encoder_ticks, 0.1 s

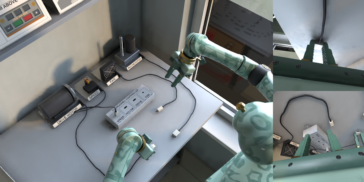R joints 79 29 -51 80 116 -108 -3, 607 -125 114, 10 46 -88, -98 18 -2, 44. L joints 58 45 -54 117 108 -97 1, 444 123 16, 1 -46 -89, 100 2 0, 21. Torso joints 260. Base. Camera 25 479 1162, 48 -34 -81, -60 -80 -1
2952,2380,1462,2959,3373,818,2014,44,2712,2560,1434,3378,3275,941,2058,21,260,0,0,2048

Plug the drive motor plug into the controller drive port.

2951,2380,1462,2959,3374,818,2014,44,2726,2558,1429,3381,3282,930,2066,0,260,0,0,2048
